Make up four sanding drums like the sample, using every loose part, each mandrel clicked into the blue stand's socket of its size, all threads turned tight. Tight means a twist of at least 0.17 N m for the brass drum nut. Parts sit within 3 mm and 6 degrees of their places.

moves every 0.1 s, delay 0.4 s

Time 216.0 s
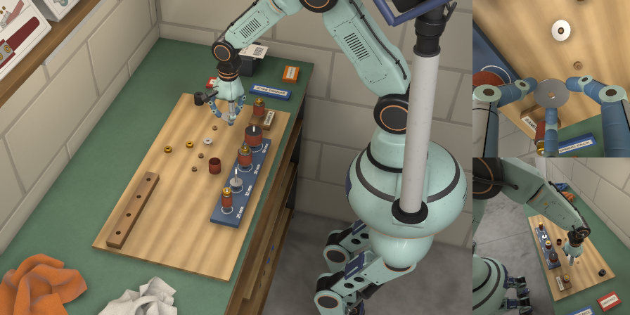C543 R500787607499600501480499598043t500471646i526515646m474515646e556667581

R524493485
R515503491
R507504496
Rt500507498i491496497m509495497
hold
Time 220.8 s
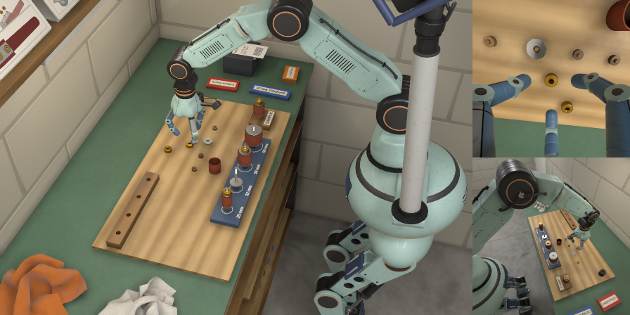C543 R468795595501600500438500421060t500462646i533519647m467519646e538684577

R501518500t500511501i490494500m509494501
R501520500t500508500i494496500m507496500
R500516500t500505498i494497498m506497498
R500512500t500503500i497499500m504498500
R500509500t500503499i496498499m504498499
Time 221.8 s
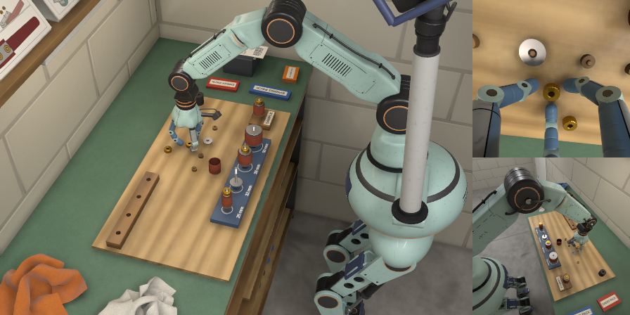C543 R468805595500600500439500421035t500474646i522513646m478513646e534689578

Rt500503501i498498501m502499501
Rt500505500i497498500
Rt500505500i496498500m504498500
Rt500504500i496498500m504498500
Rt500502499i497499499m503498499
Rt500508496i490494495m510494495
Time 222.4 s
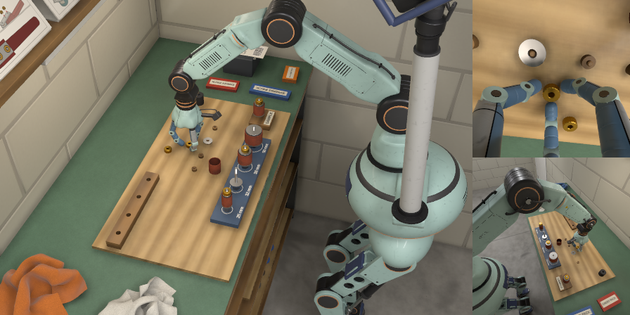C543 R468805595500600500439500421029t500478647i519511647m480511647e534690578

Rt500513494i484491491m516491491
R501498500500499500500t500513494i484490491m516491491
R506489499500493500500t500513494i483490490m516491491
R514479497500486500500
R528473494500473500500
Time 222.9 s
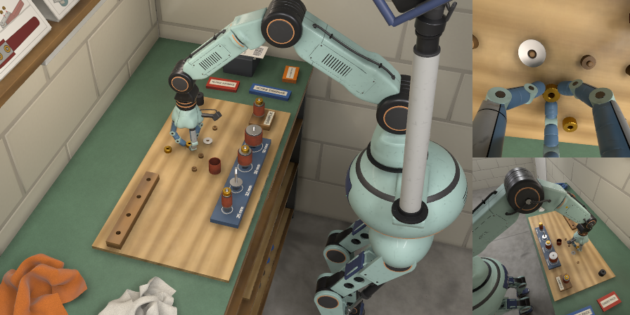C543 R468806595500600500439500421019t500483646i515509646m484509646e534690578

R541470493500460500500i484490491
R547471492500452499500
R549472491499447499500
R550473491499446499500
R550474491500447499500
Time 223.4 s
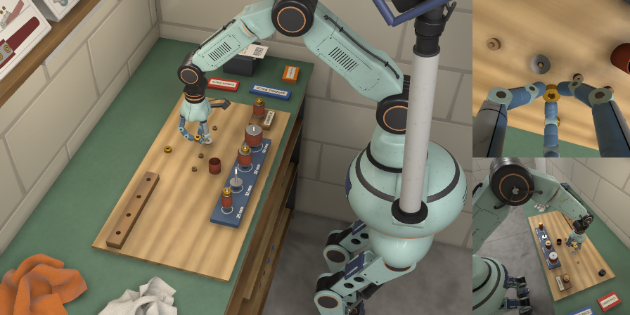C543 R477796593499600500466500406018t500484646i515509646m485509645e540681576

R547476492500453499500
R543478493499460499500
R534482494499471499500
R524488495500483499500
R511495498500493499500
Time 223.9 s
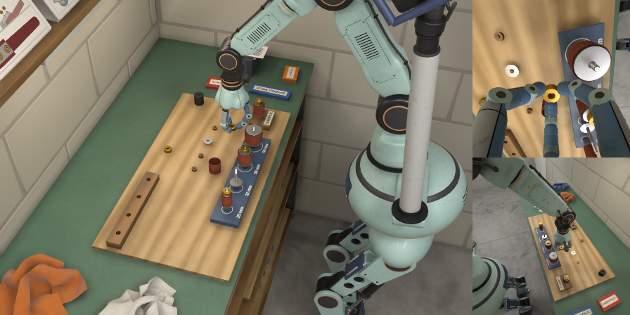C543 R503781589499600501558501419018t500484646i515509646m485509645e562660571

hold
R500500500
R500500500500500499500
hold
Ri485490491m516493491
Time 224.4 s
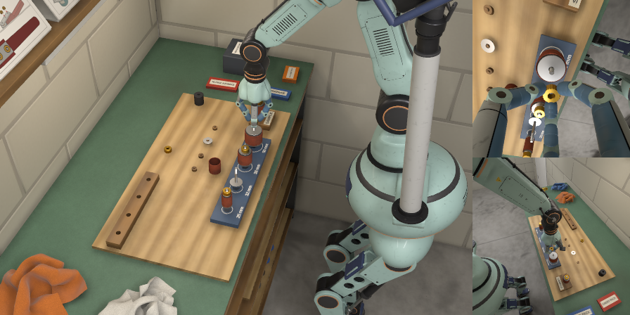C543 R517775586499600500584501446018t500484646i515509646m485508645e577652567

R500501501
R500504507
R501509513
R500511511i483490490m516491491
R500511505
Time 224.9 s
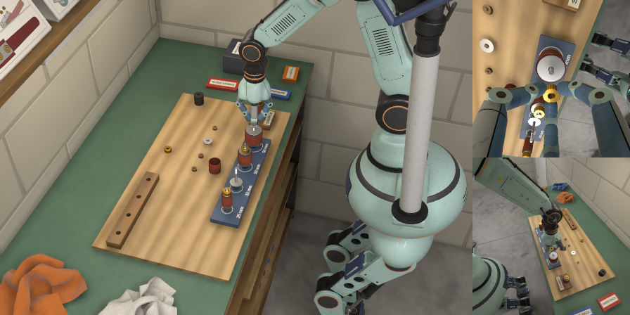C543 R517775586500600500584500446018t500484646i515508646m485509645e577652568

R500511501
R500510500
R501509500
R500508500
R500505500
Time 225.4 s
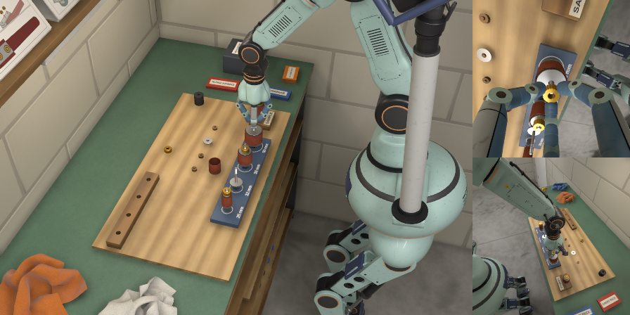C543 R517780591500600500584500446018t500483646i515508646m485509645e573654570

hold
hold
R500500500500523501500
R500500500500546500500
R500501500500554500500
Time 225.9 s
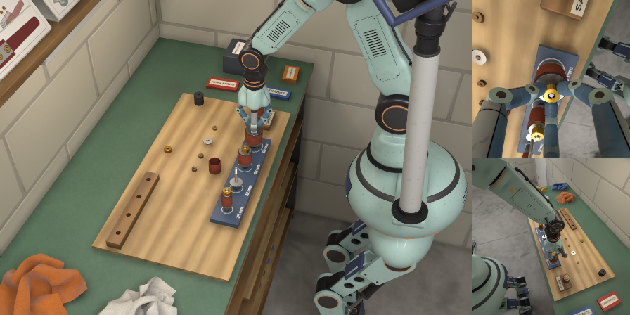C543 R517784590500600500584500446018t500484646i515508646m485509645e570656571

R500501500501555500500
R500500500501555500500
R499500500500555500500
R499501500500555500500i483491490
R499501500500556500500
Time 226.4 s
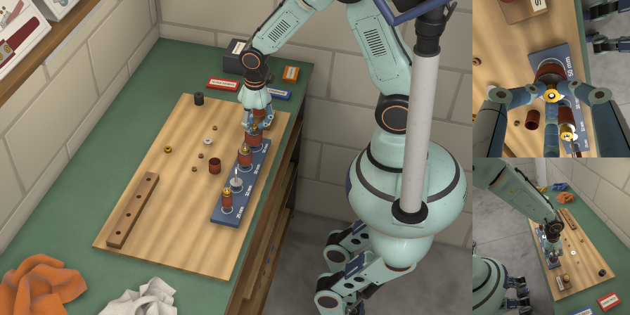C543 R517784590500600500534500406018t500484646i515508646m485509645e571656571

R499500500500555500500m515491492
R499500500501555500500
R499501500501555500500
R499501500500555500500
R499500501500556500500i483492491m514491492
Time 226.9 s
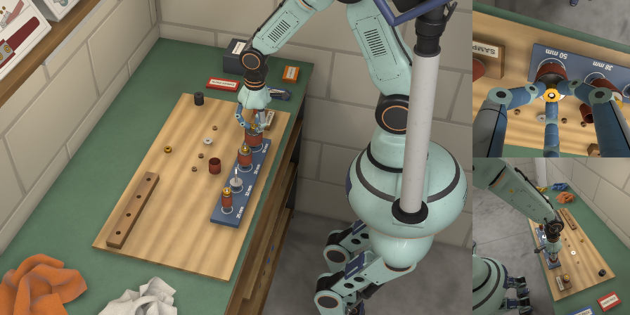C543 R517784590500600500437500423018t500483646i516508646m486509645e571656571

R499500501500555500500
R499501500501555500500
R499501501501555500500
R499500501501554500500
R499500501500555500500t500512494i484492491
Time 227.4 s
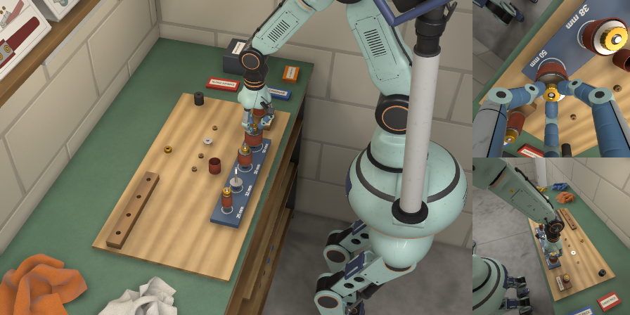C543 R517784590500600500401500516018t500483646i515508646m486509645e570656571

R499501501500556501500
R500501501501556500500
R500500500501555500500
R499501500501556500500t500514494i483492491m515492492
R500501501501556500500
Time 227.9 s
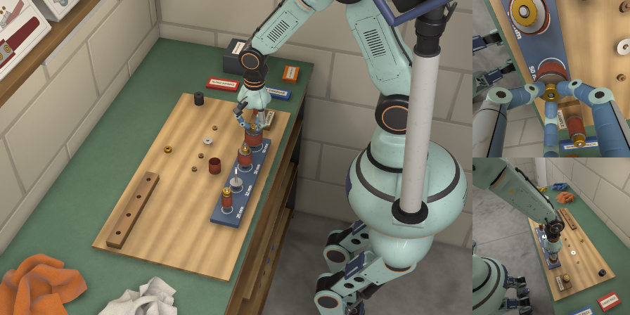C543 R517784590500600499464501593018t500483646i515508645m485508645e570656571

R500500501501554500500
R500501501500555500500
R500501501500556500500t500512494i485491492
R500501501501556500500i486492492m514492492
R500501500501551500500
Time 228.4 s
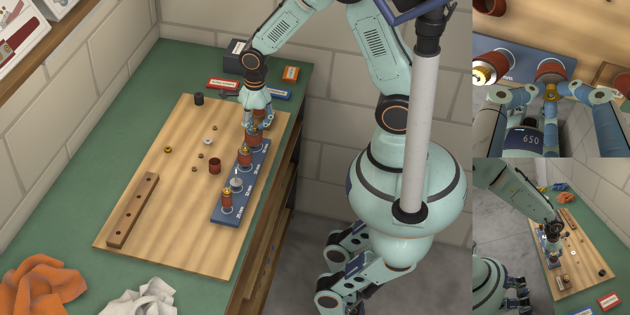C543 R517784590500600500562500578018t500483646i515508645m485508645e570656571

R500500500500533500500t500510495i486492493m514493493
hold
Rt500511495
Rt500509496i488493494m511493494
R500501501t500505498i492496497m507496497
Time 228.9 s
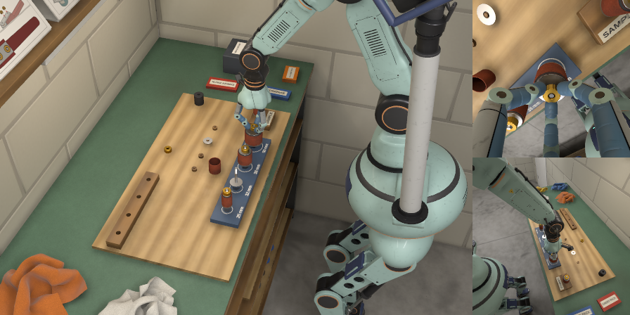C543 R517784590499600500600501492018t500484646i515509645m485509646e571656571

Rt500502499i497499499m502499499
Rt500499500i501500500m499500500
R500501500t500497500i503501500m498501500
Rt500495500i504502500m496502500
Rt500493500i506503500m495503500
Ri504502500
hold
R500500500500497499500
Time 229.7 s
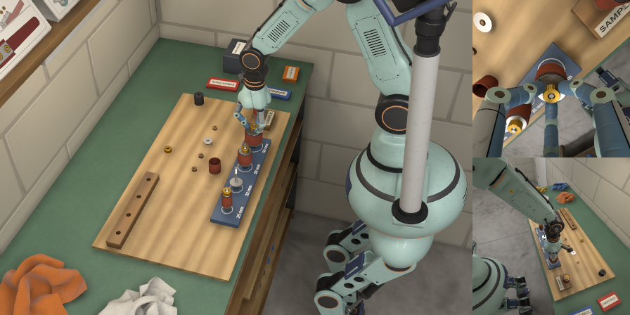C543 R517784590499600500599501488023t500481646i517510646m482510646e570656571

R500500500500478500500
R500500500500457500500
R500500500500447500500
R500500500499445500500
R500500500499445500500
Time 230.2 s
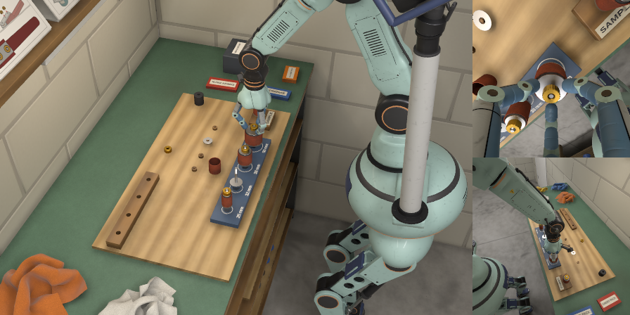C543 R517784590500600500600500495034t500475646i522512646m478513646e570656571

R500499500499446500500
R500499500499446500500i500501501
R500500500500446500500
R500500500500445501500
R500500500499445500500
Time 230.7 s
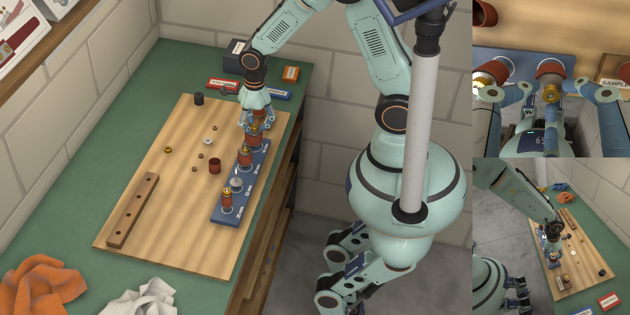C543 R517784590500600500558500581035t500475646i522512646m478513646e570656571

R500500500499446500500
R499500500499445500500
R500500500500445500500
R500500500500445500500
R500500500499445500500
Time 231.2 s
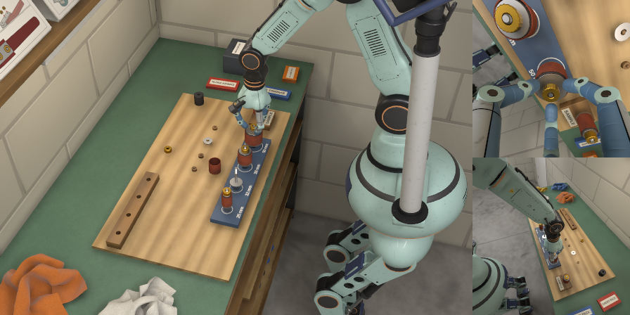C543 R517784590500600500461500592035t500475646i522513647m478513646e570656571

R500500500499446500500
R500500500500446500500
R500500500500445500500
R500500500499445500500
R500500500499446500500
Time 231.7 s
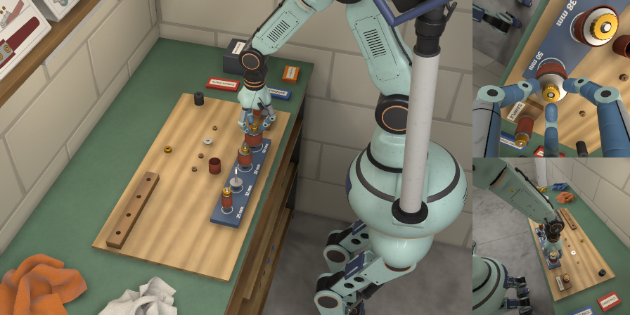C543 R517784590500600500401500513035t500475646i522513647m478513646e570656571

R500500500500446500500
R500499500500445500500
R500499500500445500500
R500500500500444500500
R500500500499445500500
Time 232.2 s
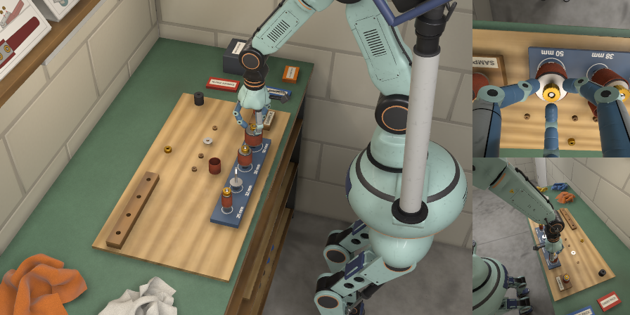C543 R517784590500600500438500422035t500475646i522513647m478513646e570656571

R500500500499449500500
R500500500500469500500
R500500500500489500500
hold
hold
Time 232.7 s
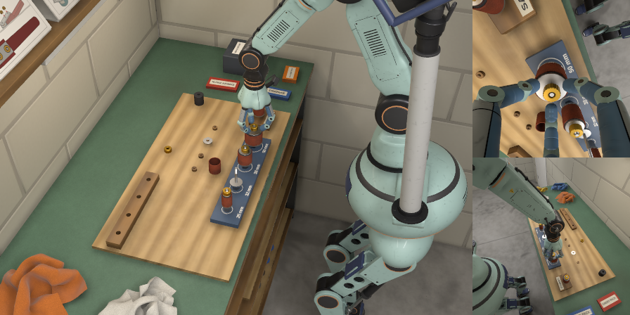C543 R517784590500600500535500406035t500475646i522513647m478513646e571656571

Rt500504501i495497500m503498501
hold
Rt500504500i495496499m504498500
Rt500505500i496497500m505497500
Rt500503499i496498498m504498498
Rt500507497i491495495m508495496
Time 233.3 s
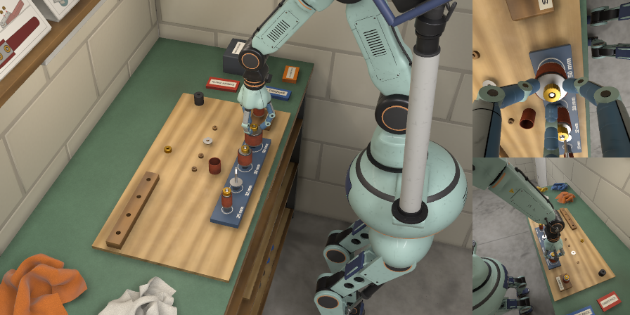C543 R517784590500600500552500414033t500475646i521513647m478513646e570656571

R500500500500504500500t500507496i489493494m509494495
R500500500500523500500m509495495
R499499500501543500500t500507497i488493494m510494495
R499499500501553500500t500508496i486494493m511493494
R500499500501554500500t500510496i484493492m512492493
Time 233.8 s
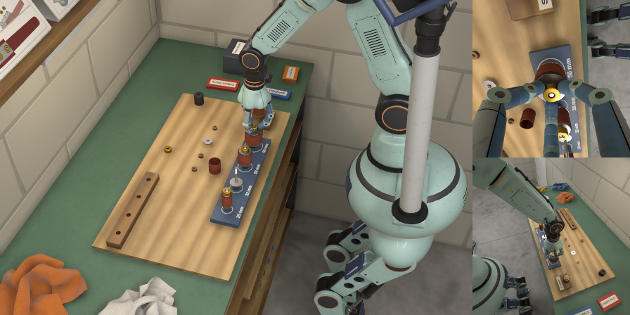C543 R517784590500600500552500414021t500482646i516509646m484509646e570656571

R500499500500555500500t500511495i482492490m514491492
R499499500500555500500t500512494m514490491
R499499500501554500500i482492490
R499499500501555500500
R499499500500555500500
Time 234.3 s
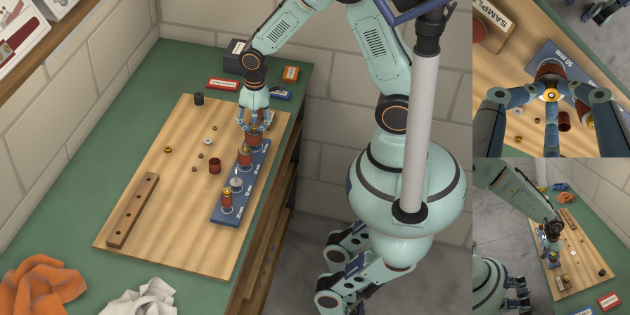C543 R517784590500600500479500402019t500483645i515508646m485509645e570656571

R500499501500555500500
R500499501501555500500
R499499500501554500500
R500499500501555500500
R500499501500555500500
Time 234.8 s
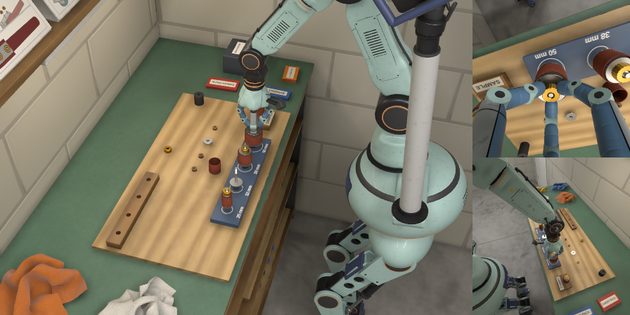C543 R517784590500600500405500468018t500483645i515508646m485509645e570656571

R500499500500555500500
R500499500501555500500
R500499500501556500500
R500499500501554500500
R500499500501554500500
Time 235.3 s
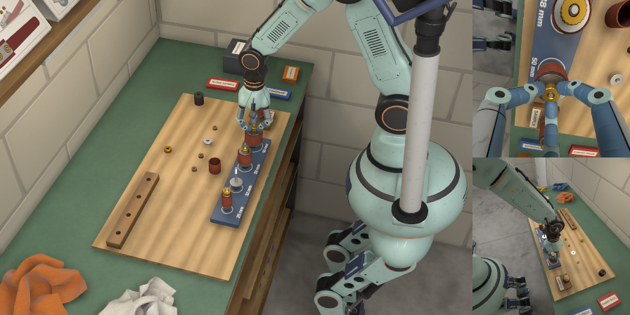C543 R517784590500600500424500565018t500482645i515508646m485508645e570656571

R500499500501555500500
R500499500500555500500
R500499500500556500500
R500499500501555500500
R500499500501554500500
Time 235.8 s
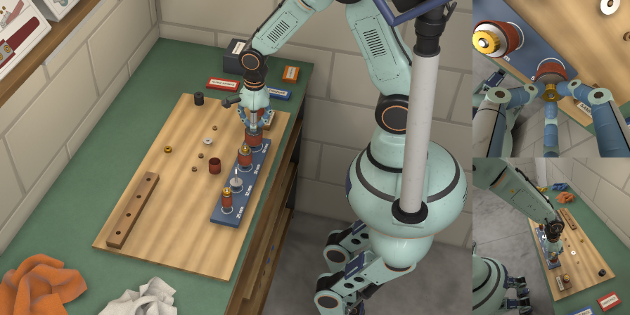C543 R517784590500600500518500598018t500483645i514508646m485509645e570656571

R500499500501554500500
R500499500500552500500
R499499500500532500500
R499499500500511500500
hold
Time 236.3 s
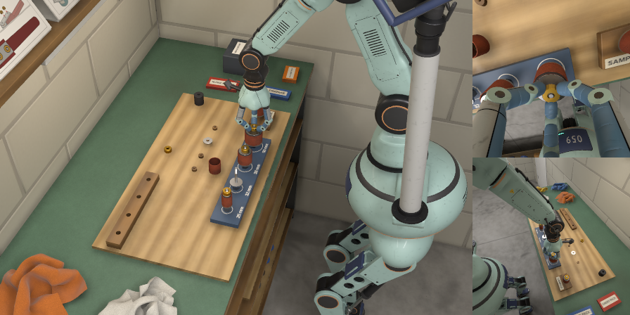C543 R517784590500600500594500535018t500483645i514508646m485509645e570656571

hold
Rt500509496i487493493m512492494
Rt500503499i495498498m504497498
Rt500499500i501501500m499500500
Rt500497500i502501500m497501500
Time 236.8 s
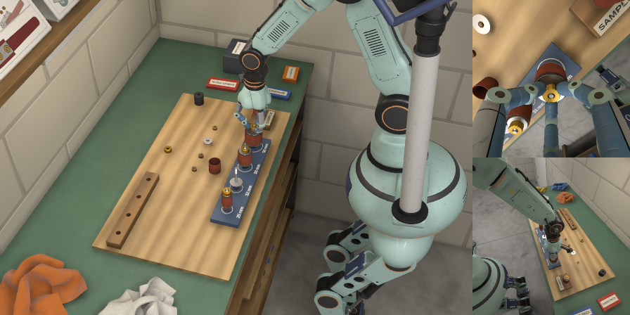C543 R517784590500600500599500486019t500483645i515509646m484509646e570656571

R500500500t500495500i503502500m496502500
hold
Rt500498500m499501500
Rt500498500i503501500m499501500
R500500500500496500500t500498501i503501500m499501501
R500500500500477500500t500498501i503501500m498501501
R500500500500457500500t500498501
R500500500500447500500
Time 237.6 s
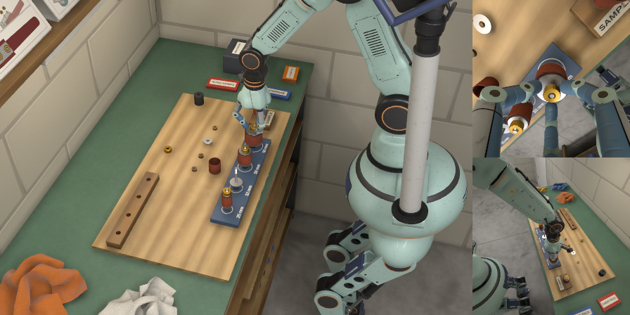C543 R517784590500600500599500486028t500478645i518511646m480511646e570656571

R500500500499446500500
R500500500499445500500
R500500500500445500500
R500500500500445500500
R500500500499445500500
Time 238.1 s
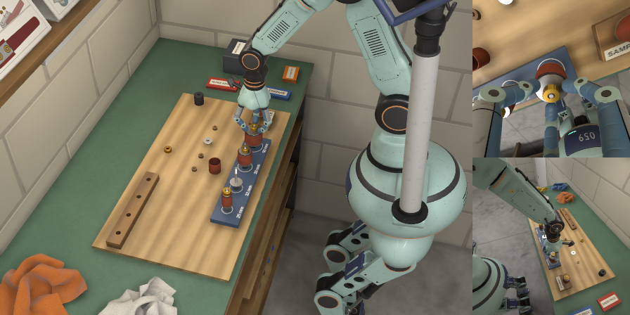C543 R517784590500600500592500539034t500475647i522512646m479512647e570656571

R500500500499445500500
R500500500499445500500
R500500500499446500500
R500500500500445500500
R500500500500444500500
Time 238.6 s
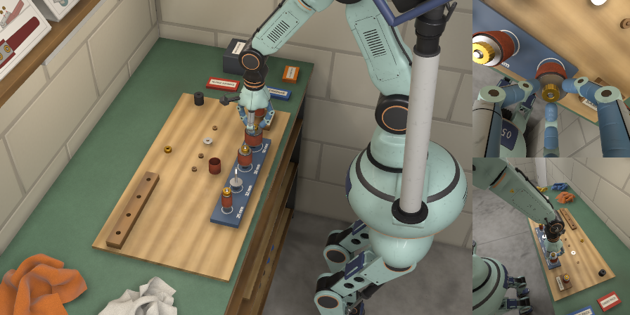C543 R517784590500600500513500599034t500475647i522512646m479512647e570656571

R500500500499445500500
R500500500499446500500
R500500500499445500500
R500500500500444500500
R500500500500445500500
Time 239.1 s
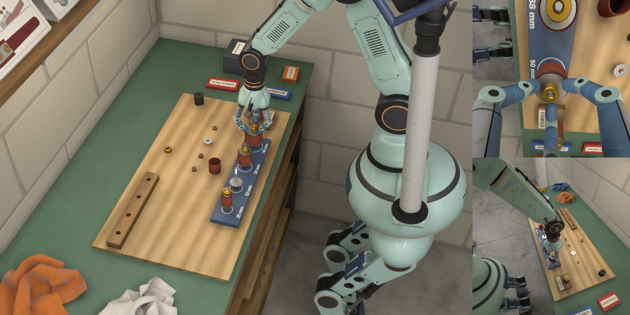C543 R517784590500600500420500561034t500475647i522512646m479512647e570656571

R500500500500445500500
R500500500499445500500
R500500500499444500500
R500500500500445500500
R500500500500445500500
